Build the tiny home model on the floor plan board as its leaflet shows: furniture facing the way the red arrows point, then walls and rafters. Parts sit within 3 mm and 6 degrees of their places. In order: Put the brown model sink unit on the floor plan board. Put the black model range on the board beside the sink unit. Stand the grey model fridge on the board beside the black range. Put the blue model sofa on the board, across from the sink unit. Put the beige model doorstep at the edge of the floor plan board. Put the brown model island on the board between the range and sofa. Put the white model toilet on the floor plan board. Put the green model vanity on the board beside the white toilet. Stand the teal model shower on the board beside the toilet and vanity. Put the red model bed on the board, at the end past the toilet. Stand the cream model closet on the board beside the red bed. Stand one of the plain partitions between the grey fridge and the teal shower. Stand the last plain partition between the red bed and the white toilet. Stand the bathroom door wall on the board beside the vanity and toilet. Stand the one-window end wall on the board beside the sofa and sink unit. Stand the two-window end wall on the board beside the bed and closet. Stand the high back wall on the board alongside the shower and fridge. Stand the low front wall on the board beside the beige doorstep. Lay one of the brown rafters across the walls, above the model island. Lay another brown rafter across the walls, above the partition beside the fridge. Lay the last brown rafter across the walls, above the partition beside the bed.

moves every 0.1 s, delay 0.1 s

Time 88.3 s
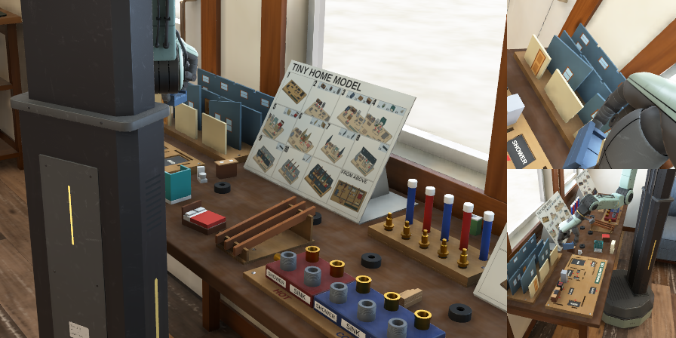C521 R447638748501600501546499589035t520519649i520593650m508554576r486552567e449594634

hold
hold
hold
hold
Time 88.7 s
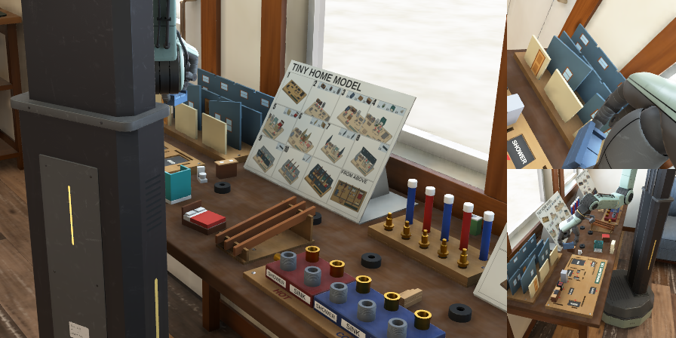C521 R447638747500600501546499589035t521519649i520593650m508554576r486552567e450595634

hold
Re500505501
Re500508501
R500499500e500509502
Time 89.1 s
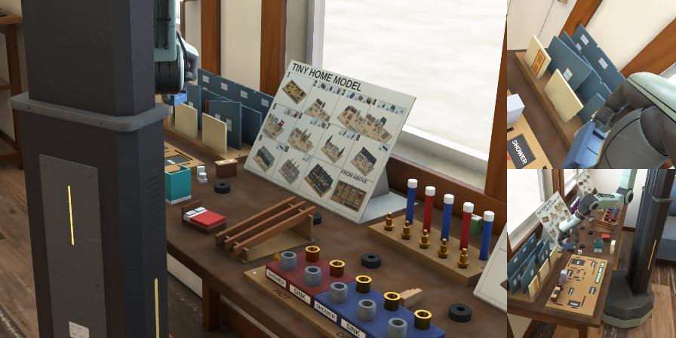C521 R447638747500600501546499589035t521519649i520593650m508554576r486552567e450595634

Re500510503
Rt500510499e500511503
Re500512504
Re499514504
